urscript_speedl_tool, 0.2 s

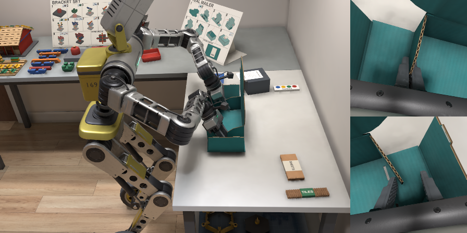R 133 992 1220, 53 79 -32, -25 -21 -94, 45. L 159 998 1468, 44 90 -4, -7 -1 -100, 2. Base. Camera 1017, -5 58 82, 100 8 0

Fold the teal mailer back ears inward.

speedl(in_tool([-0.045, -0.013, 0.062, 0.00, 0.00, 0.00]), a=5) # right
rq_move(151) # right
speedl(in_tool([0.000, 0.000, 0.000, 0.00, 0.00, 0.00]), a=5) # left
rq_move(255) # left
set_base([0.000, 0.000, 0.00])
